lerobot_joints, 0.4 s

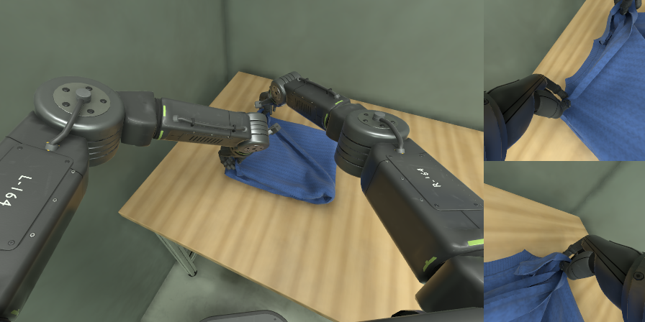R joints 75 12 -89 31 75 -38 14, 745 -151 45, 4 1 -100, 98 17 4, 0, tips 14 45 100, 18 54 107, 3 43 103, -11 43 102, -23 44 92. L joints 92 -1 -118 78 70 -74 127, 540 -42 46, -8 -15 -99, -78 -61 16, 0, tips 16 -44 100, 18 -51 106, 1 -43 103, -11 -41 102, -23 -43 92. Torso joints 712. Base. Head -6 52. Camera 131 -9 576, 62 -6 -79, -10 -99 0
{"right_j1.pos": 74.8, "right_j2.pos": 12.1, "right_j3.pos": -88.6, "right_j4.pos": 30.6, "right_j5.pos": 74.6, "right_j6.pos": -37.8, "right_j7.pos": 14.4, "right_grip.pos": 0, "right_thumb_x.pos": 13.9, "right_thumb_y.pos": 44.8, "right_thumb_z.pos": 99.7, "right_index_x.pos": 18.5, "right_index_y.pos": 54.5, "right_index_z.pos": 106.5, "right_middle_x.pos": 2.5, "right_middle_y.pos": 43.0, "right_middle_z.pos": 103.1, "right_ring_x.pos": -10.7, "right_ring_y.pos": 42.6, "right_ring_z.pos": 102.5, "right_little_x.pos": -22.8, "right_little_y.pos": 43.9, "right_little_z.pos": 92.0, "left_j1.pos": 91.6, "left_j2.pos": -0.5, "left_j3.pos": -118.5, "left_j4.pos": 78.1, "left_j5.pos": 69.9, "left_j6.pos": -73.7, "left_j7.pos": 126.8, "left_grip.pos": 0, "left_thumb_x.pos": 15.8, "left_thumb_y.pos": -44.1, "left_thumb_z.pos": 100.3, "left_index_x.pos": 18.2, "left_index_y.pos": -51.1, "left_index_z.pos": 106.2, "left_middle_x.pos": 1.4, "left_middle_y.pos": -42.8, "left_middle_z.pos": 102.9, "left_ring_x.pos": -10.8, "left_ring_y.pos": -40.8, "left_ring_z.pos": 102.3, "left_little_x.pos": -23.5, "left_little_y.pos": -42.8, "left_little_z.pos": 92.0, "t1.pos": 712.1, "forward.pos": 0.0, "left.pos": 0.0, "turn_left.pos": 0.0, "pan.pos": -5.7, "tilt.pos": 51.5}

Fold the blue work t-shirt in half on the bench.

{"right_j1.pos": 73.2, "right_j2.pos": 9.5, "right_j3.pos": -87.9, "right_j4.pos": 26.2, "right_j5.pos": 74.8, "right_j6.pos": -35.3, "right_j7.pos": 12.3, "right_grip.pos": 0, "right_thumb_x.pos": 18.9, "right_thumb_y.pos": 71.4, "right_thumb_z.pos": 79.5, "right_index_x.pos": 16.2, "right_index_y.pos": 24.5, "right_index_z.pos": 92.5, "right_middle_x.pos": 3.6, "right_middle_y.pos": 37.1, "right_middle_z.pos": 99.9, "right_ring_x.pos": -10.7, "right_ring_y.pos": 43.4, "right_ring_z.pos": 102.4, "right_little_x.pos": -22.7, "right_little_y.pos": 43.9, "right_little_z.pos": 92.1, "left_j1.pos": 89.8, "left_j2.pos": -0.4, "left_j3.pos": -119.3, "left_j4.pos": 76.5, "left_j5.pos": 69.0, "left_j6.pos": -72.8, "left_j7.pos": 125.8, "left_grip.pos": 0, "left_thumb_x.pos": 19.3, "left_thumb_y.pos": -70.9, "left_thumb_z.pos": 79.9, "left_index_x.pos": 15.9, "left_index_y.pos": -22.9, "left_index_z.pos": 92.1, "left_middle_x.pos": 3.7, "left_middle_y.pos": -35.5, "left_middle_z.pos": 98.8, "left_ring_x.pos": -10.8, "left_ring_y.pos": -41.2, "left_ring_z.pos": 102.3, "left_little_x.pos": -23.4, "left_little_y.pos": -42.7, "left_little_z.pos": 92.1, "t1.pos": 712.2, "forward.pos": 0.0, "left.pos": -0.1, "turn_left.pos": 0.0, "pan.pos": -5.6, "tilt.pos": 51.5}
